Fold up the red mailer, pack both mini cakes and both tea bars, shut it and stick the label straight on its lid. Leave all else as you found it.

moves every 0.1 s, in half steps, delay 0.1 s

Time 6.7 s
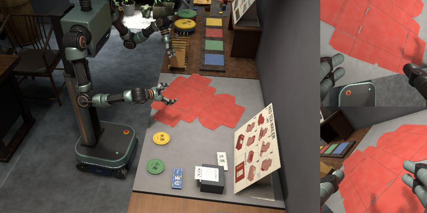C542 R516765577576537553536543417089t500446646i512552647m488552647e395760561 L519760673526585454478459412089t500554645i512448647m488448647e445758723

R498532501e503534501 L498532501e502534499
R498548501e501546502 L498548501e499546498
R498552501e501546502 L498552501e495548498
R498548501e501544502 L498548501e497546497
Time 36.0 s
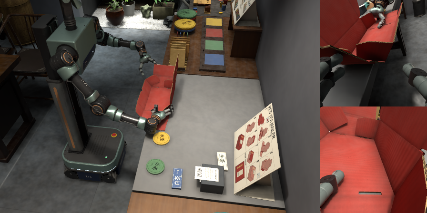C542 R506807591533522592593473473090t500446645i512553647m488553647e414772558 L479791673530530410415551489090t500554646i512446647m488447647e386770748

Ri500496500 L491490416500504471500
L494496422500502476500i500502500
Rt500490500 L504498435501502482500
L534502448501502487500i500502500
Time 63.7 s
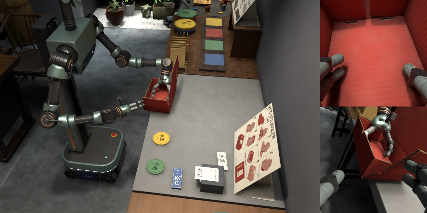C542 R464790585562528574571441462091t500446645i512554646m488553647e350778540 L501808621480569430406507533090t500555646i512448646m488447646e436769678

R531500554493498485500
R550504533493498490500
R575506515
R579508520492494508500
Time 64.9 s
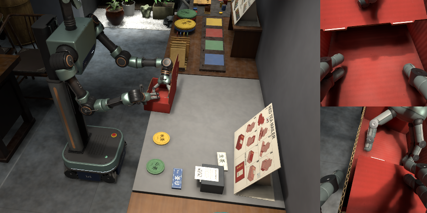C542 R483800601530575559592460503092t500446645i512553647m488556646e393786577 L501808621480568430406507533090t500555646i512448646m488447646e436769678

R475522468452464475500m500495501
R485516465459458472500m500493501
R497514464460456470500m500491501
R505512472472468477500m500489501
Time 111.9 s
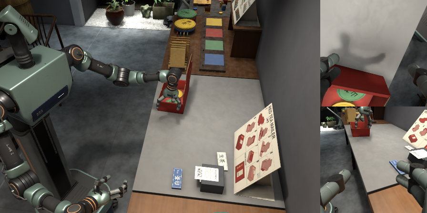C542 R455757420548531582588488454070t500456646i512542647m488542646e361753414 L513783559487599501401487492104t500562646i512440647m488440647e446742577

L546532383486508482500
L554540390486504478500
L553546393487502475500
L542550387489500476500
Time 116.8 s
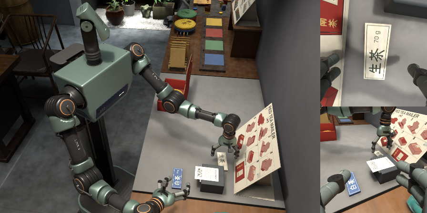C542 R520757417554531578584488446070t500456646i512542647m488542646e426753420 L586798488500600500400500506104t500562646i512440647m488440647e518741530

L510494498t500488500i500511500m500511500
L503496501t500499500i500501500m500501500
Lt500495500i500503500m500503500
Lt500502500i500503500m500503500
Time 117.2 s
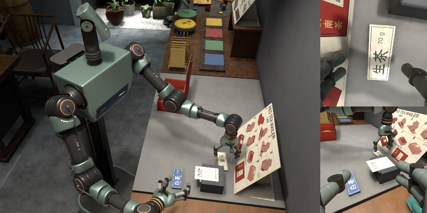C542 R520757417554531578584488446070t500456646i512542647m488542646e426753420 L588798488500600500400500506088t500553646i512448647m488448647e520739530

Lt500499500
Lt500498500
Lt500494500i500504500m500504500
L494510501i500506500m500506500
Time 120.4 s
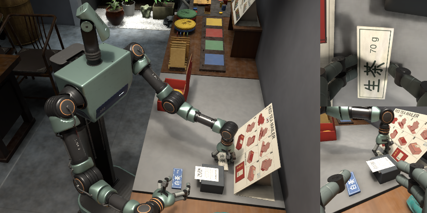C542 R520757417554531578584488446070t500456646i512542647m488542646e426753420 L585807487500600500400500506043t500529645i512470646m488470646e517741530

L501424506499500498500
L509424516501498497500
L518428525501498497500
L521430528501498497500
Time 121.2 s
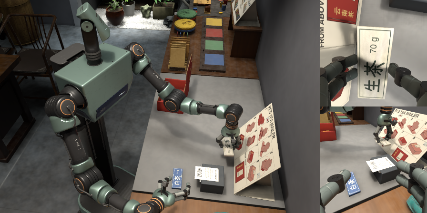C542 R520757417554531578584488446070t500456646i512542647m488542646e426753420 L589785493503600501400503504043t500529645i512470646m488470646e519741533

hold
B497501503
B487503512
B473507524
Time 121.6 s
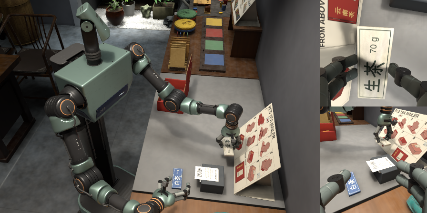C542 R520757418554531578584488447070t500456646i512542647m488542646e426753421 L589785494503600501400503504043t500529645i512470646m488470646e518741535

B458510537
B447512547
B440513553
B441513552
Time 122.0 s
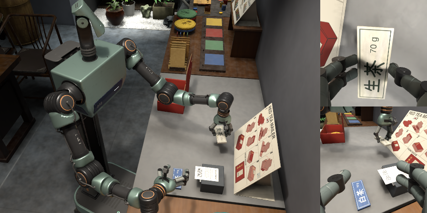C542 R517756448543531585590488458070t500456646i512542647m488542646e423753437 L575785532503600501400503491043t500529645i512470646m488470646e501741562

B446512548
B456510540
B470507528
B486504513
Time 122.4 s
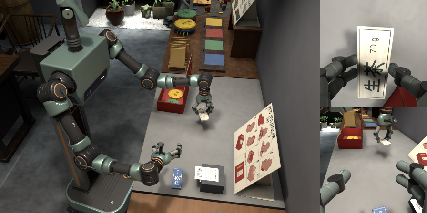C542 R510756474533531589594488469070t500456646i512542647m488542646e420753452 L558785564503600501402503479043t500529645i512470646m488470646e482740584

hold
hold
hold
hold
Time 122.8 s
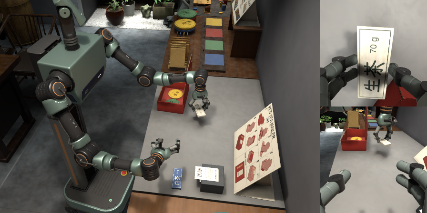C542 R512757474533531589595489470070t500456646i512542647m488542646e419753452 L559785564503600502402503479043t500529645i512470646m488470646e481740585

hold
hold
hold
hold
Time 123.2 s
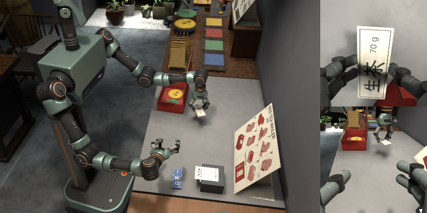C542 R510756474533531589594488470070t500456646i512542647m488542646e419753452 L558785565503600502402503479043t500529645i512470646m488470646e481741586

hold
hold
R516536502481504506500t500495499i500506500m500506500
R538576501464506514500
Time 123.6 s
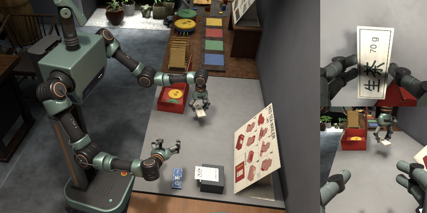C542 R512759474533535588594488469072t500455646i512543647m488543646e420753453 L558785565503600502402503479043t500529645i512470646m488470646e481741586

R548598500452506519500t500496500
R542602496447506519500t500498500i500502500
R532594492444502521500
R524586489442500522500
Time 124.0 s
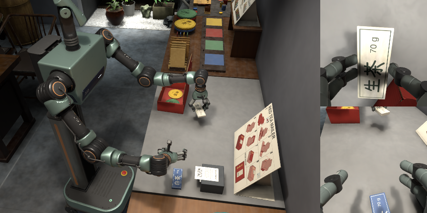C542 R520779473530563572595490470080t500451645i512548647m488548646e430751462 L559785565503600502402503479043t500529645i512470646m488470646e481741586

R518572486440496522500
R512564482438494523500
R506546480440492522500
R504532479439488521500
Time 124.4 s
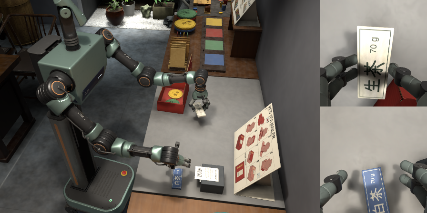C542 R524794469516590540597494477080t500451645i512548647m488548646e439746471 L558785565503600502402503479043t500529645i512470646m488470646e481741586

R502514475439486521500
R500502476443486519500 Lt500486497i500513497
R500496485464490512500
R498498495485496505500
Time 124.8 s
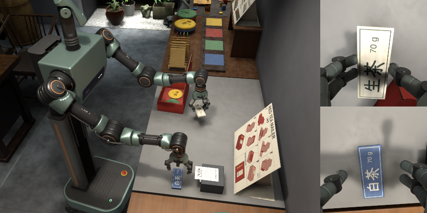C542 R524797464501600503599500488080t500451645i512548647m488548646e446741480 L558785565503600502402503479043t500530645i512470646m488470646e481741586

hold
hold
hold
hold
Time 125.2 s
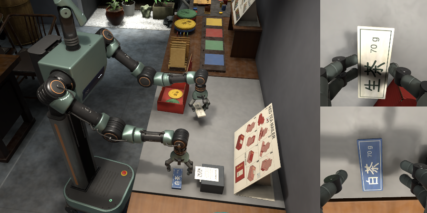C542 R524798463500600500599500488080t500451645i512548647m488548646e446741480 L558785565503600502402503479043t500530645i512470646m488470646e481741586

R490530493t500506500i500495500m500494500
R483560486
R483566486500498500500i500495500
R494544492i500495500m500495500
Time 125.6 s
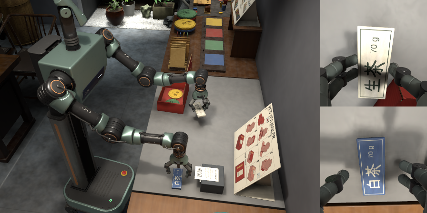C542 R522806462499600500599500488072t500456645i512544647m488544646e444742479 L558785565503600502402503479043t500530645i512470646m488470646e481741586

R497520499t500500501i500499500m500499500
Rt500505500i500497500m500496500
R495502502t500511499i500493500m500492500
R496502502t500517497i500488499m500488499
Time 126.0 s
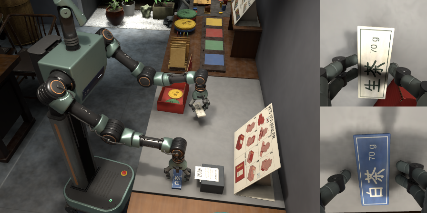C542 R522810461500600499599499489063t500460645i512542646m488539646e444742478 L558785565503600502402503479043t500530645i512470646m488470646e481741586

Rt500516497i500485498m500488498
Rt500512498i500486499m500489499
Rt500510498i500490499m500489498
R495498502 L498488501499500498500
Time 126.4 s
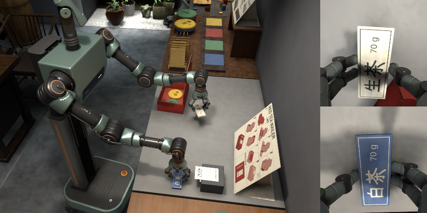C542 R523810461501600499599499489044t500471644i512532646m488531646e444742478 L558785565503600502402503479043t500530645i512470646m488470646e481741586

R495490502t500513498i500489499m500487498 L511448506494496492500
R495474502t500513497 L526402515486490484500
R496446502m500487498 L529374522482490480500
R496432502t500514496 L521372532483492477500
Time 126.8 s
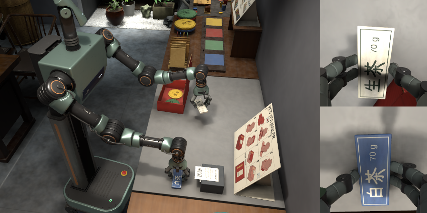C542 R522807461500600500599500489043t500471645i512531646m488530646e444743479 L563772566511599496404509474043t500530645i512470646m488470646e483739590

R498448501 L511372543485496476500
L501380552489502476500
R497496499 L496382561492508473500
L489388568498512470500
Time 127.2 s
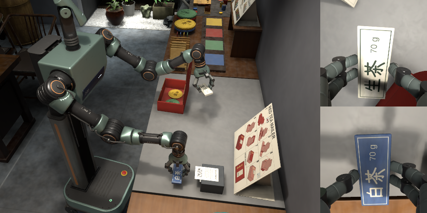C542 R522799461500600500599500489043t500471645i512531646m488530646e444743479 L565744577530594486407526473043t500530645i512470646m488470646e486737602

L478394578505520467500
L465402584513528466500
L449422586526538469500
L437442585535544476500
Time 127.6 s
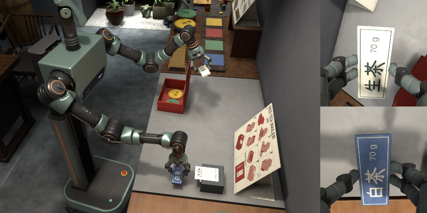C542 R522799461500600500599500489043t500471645i512531646m488530646e444743479 L560725592548587486412546489043t500530645i512470646m488470646e484734623

L431466577544548485500
L428484569550550493500
L429502558551550501500
L433510552550550508500
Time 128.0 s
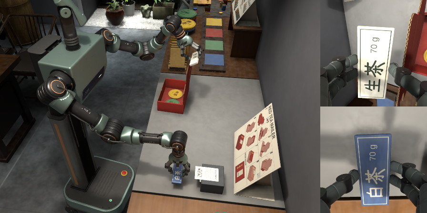C542 R522799461500600500599500489043t500471645i512531646m488530646e444742479 L545720609552585498422549540043t500530645i512470646m488470646e474727647

L436518548548548514500
L438524547548548518500
L439526545547548521500
L441528544545550526500
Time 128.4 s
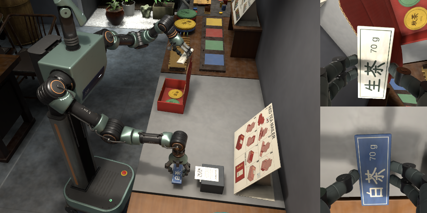C542 R522799461500600500599500489043t500471645i512531646m488530646e444742479 L534724617545589509437524573043t500530645i512470646m488470646e464717662

L445530544542550531500
L447534543540550535500
L450544535532550538500
L453556527525552541500
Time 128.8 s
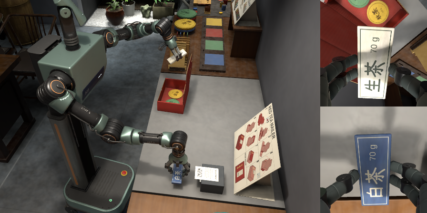C542 R522799461500600500599500489043t500471645i512531646m488530646e444742479 L523732626530593523466488593043t500530645i512470646m488470646e458707669

L459566527518552545500
L471572533511550545500
L498580540503546536500
L524592544493540527500
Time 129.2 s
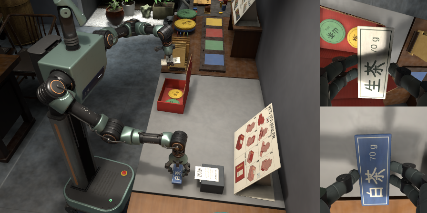C542 R522799461500600500599500489043t500471645i512531646m488530646e444742479 L516746632509596526507474596043t500530645i512470646m488470646e454708671

L536606526481526517500
L536616497474510510500
L533620470469500505500
L529606457472494501500
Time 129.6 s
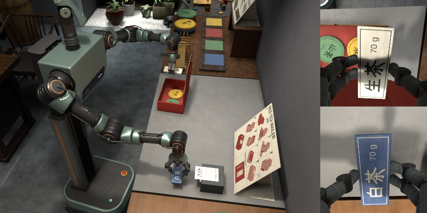C542 R522799461500600499599500489043t500471645i512531646m488530646e444742479 L524773634500600508524493597043t500530645i512470646m488470646e453726664

L516564467482494499500
L503524483
hold
hold
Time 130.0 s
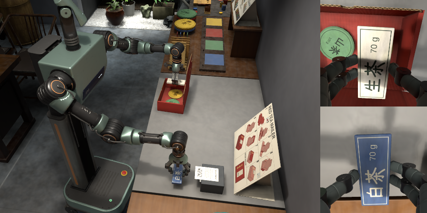C542 R522799461500600500599500489043t500471645i512531646m488530646e444742479 L526781630500600500522501598043t500530645i512470646m488470646e453733659

hold
R497498499 L499496498
L504510494
L512532488
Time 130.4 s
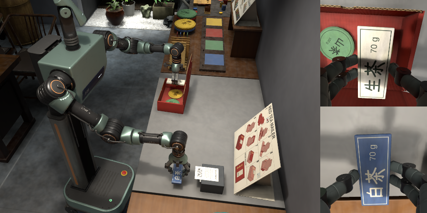C542 R522799461500600500599500489043t500471645i512531646m488530646e444742479 L527782630500600500522500598043t500530645i512470646m488470646e453734658

L513556485
L507574490
L498578496
L496570500502498499500
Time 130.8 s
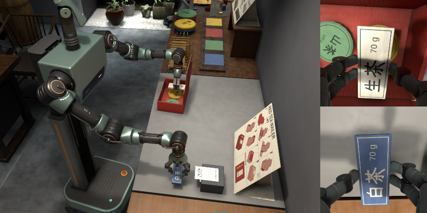C542 R522799461500600500599500489043t500471645i512531646m488530646e444743479 L529794628500600500522501598043t500530645i512470646m488470646e452744650

L497552499
L497534499
L497518499
L497506499
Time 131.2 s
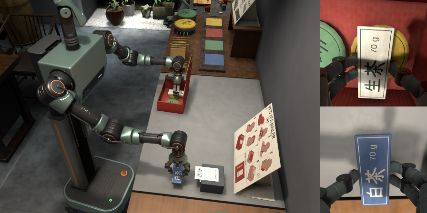C542 R522799461500600500599500489043t500471645i512531646m488530646e444743479 L529805628500600500521500598043t500530645i512470646m488470646e451748646

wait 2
Lt500493499i500506499m500506499
Lt500501500i500501500m500501500
Lt500501500i500498500m500498500
Lt500502500i500497500m500497500
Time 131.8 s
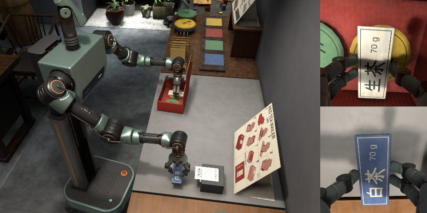C542 R522799461500600500599500489043t500471645i512531646m488530646e444743479 L529805628500600500521500598046t500532646i512469646m488469646e451748646

Lt500503500i500496500m500496500
Lt500505500i500495500m500495500
Li500495500m500497500
Lm500498500
Lt500501500i500499500
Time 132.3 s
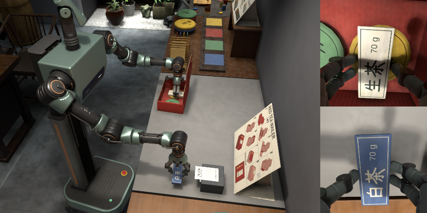C542 R522799461500600500599500489043t500471645i512531646m488530646e444743479 L529805628500600500521500598056t500537646i512464646m488465646e451748646

hold
R498478495501494493500
R497440488500484480500
R492410482497474469500 L497494499
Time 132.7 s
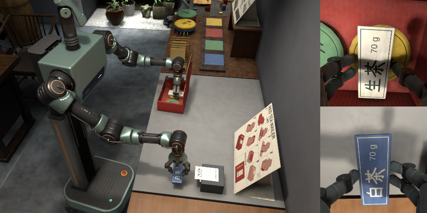C542 R523794460506600500600494494043t500471645i512531646m488530646e442745479 L529805628500600500521500598056t500537646i512464646m488464646e451748646

R479394483493468464500 L497480499
R464390488489466465500 L497462499
R451392493486468469500 L497434499
R448404497485472472500 L498412501
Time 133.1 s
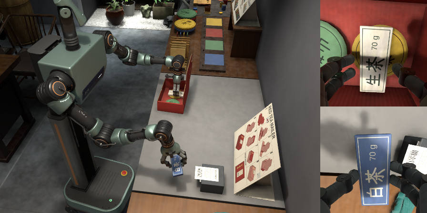C542 R517772458531595497594470518043t500471645i512531646m488530646e432754480 L529798628500600500521500598056t500537646i512464646m488464646e452745649

R465442500491482484500 L500396500
R485478500498492495500 L487400495500506500500
L443434475505524502500
L410468459510540502500
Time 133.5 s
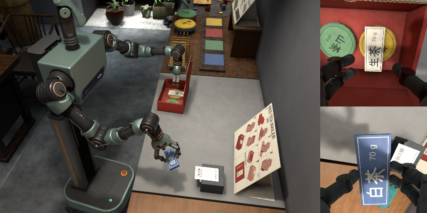C542 R513765458538592497589464527043t500471645i512531646m488530646e429756480 L525780626500600502528498596056t500537646i512464646m488464646e453736657

L430490470508530503500
L468496488
hold
hold
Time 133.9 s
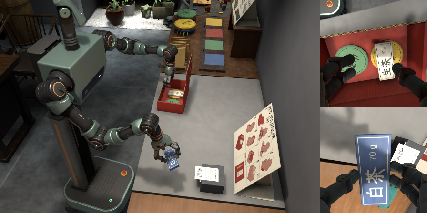C542 R513765458538592497589464527043t500471645i512531646m488530646e429756480 L516779622500600505540495591056t500537646i512464646m488464646e449735660

hold
hold
L495496498
hold
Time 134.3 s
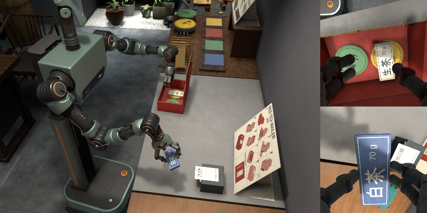C542 R513765458538592497589464527043t500471645i512531646m488530646e429756480 L516779622499600505540496592056t500537646i512464646m488464646e449735660

hold
hold
B499502501
B497508502
B494517503
